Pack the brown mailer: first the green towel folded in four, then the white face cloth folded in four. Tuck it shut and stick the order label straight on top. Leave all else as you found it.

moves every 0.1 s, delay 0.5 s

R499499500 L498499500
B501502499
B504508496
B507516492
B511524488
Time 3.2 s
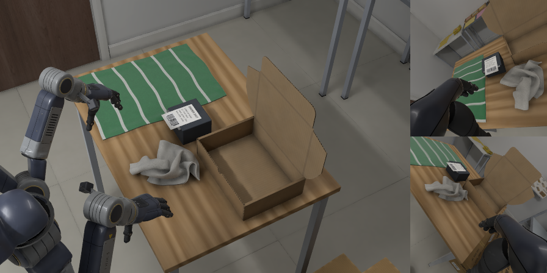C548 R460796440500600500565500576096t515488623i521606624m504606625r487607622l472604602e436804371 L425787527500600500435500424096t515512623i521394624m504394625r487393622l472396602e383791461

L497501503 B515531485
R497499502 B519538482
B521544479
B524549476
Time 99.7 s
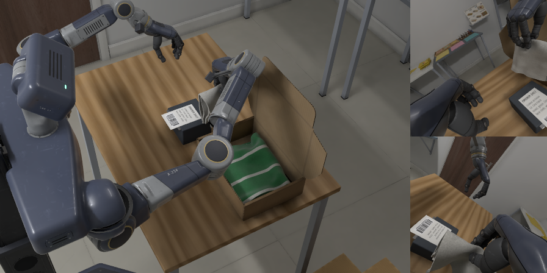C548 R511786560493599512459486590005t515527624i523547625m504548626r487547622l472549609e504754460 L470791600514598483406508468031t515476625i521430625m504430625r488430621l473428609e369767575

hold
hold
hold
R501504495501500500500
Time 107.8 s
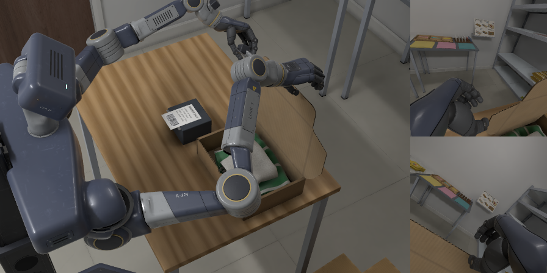C548 R566746517537591519581458541034t515522624i521571625m504572625r488572622l472574609e518737421 L532774584532571437411500454031t515476625i521430625m504430625r488430621l473428609e422760575

L499498499
hold
L499498499
hold
hold
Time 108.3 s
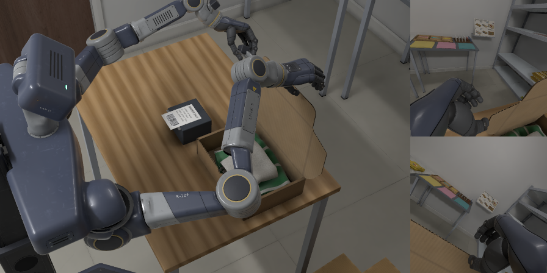C548 R566746517537591519581458541034t515522624i521571625m504572625r488572622l472574609e518737421 L532774584532571437411500454031t515476625i521430625m504430625r488430621l473428609e422760575

hold
R498502499
R498506499
R497512500
R497515501500499499500
R497517501
R496517500
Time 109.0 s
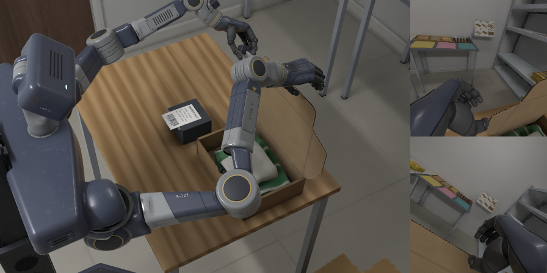C548 R566746517537591520581458541034t515522624i521571625m504572625r488572622l472574609e518738421 L532773584532571437411500454031t515476625i521430625m504430625r488430621l473428609e423760575

R497513500
R497508500
R498503500
hold
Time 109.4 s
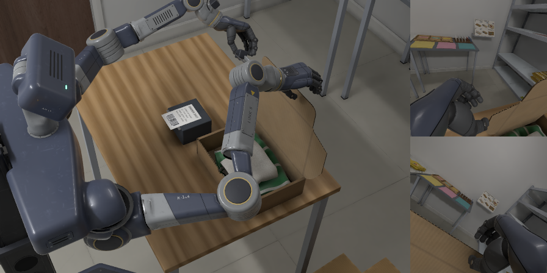C548 R565752518538590520580457542034t515522624i521571625m504572625r488572622l472574609e519741421 L532773584532571437411500454031t515476625i521430625m504430625r488430621l473428609e423760575

hold
Rt500504501i500497501m500495500r500496500l500495500
Rr500495500
Rt500505500i500496500m500495500r500495500l500495500
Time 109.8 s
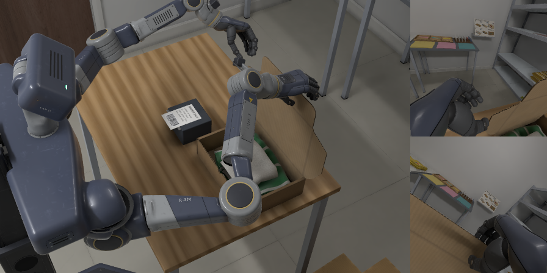C548 R564757519538590520580457542034t515522624i521571625m504572625r488572622l472574609e519744420 L532773584532571437411500454031t515476625i521430625m504430625r488430621l473428609e423760575

Rt500506500i500493500m500494500r500495500l501495500
Rt500506500m500495500r500495500l501495500
Rt500505500i500494500m500494500r500495500l500495500
Rt500506500i500493500m500494500r500495500l500495500
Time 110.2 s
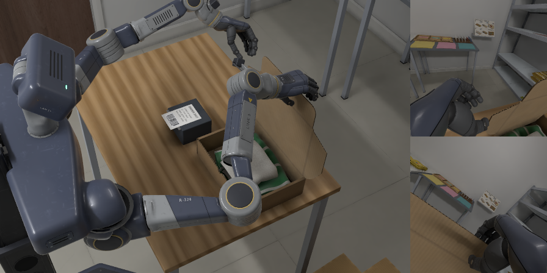C548 R564758519538591520580457542029t515525625i521570626m504568626r488569622l472570609e519744420 L532773584532571437411500454031t515476625i521430625m504430625r488430621l473428609e423760575

Rt500506500i500494500m500494500r500495500l500495500
Rt500506500i500494500m500494500r500495500l500495500
Rt500506500i500493500m500494500r500495500l500495500
Rt500501499i500493499m500494499r500495500l500501500
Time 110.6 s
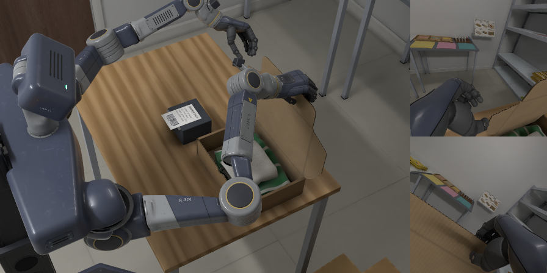C548 R564758519538591520580457542016t515531625i521563626m504562626r488563622l473565609e519744420 L532773584532571437411500454031t515476625i521430625m504430625r488430621l473428609e423760575

Rt501506498i500497498m500499499r500493500l501499500
R499500498500500500500t501513495i500496497m500500498l500499500
Rt502520492i500495497m500499498r500497499l500499500e499496499
Rt502519493m500497498r501495498l500498499
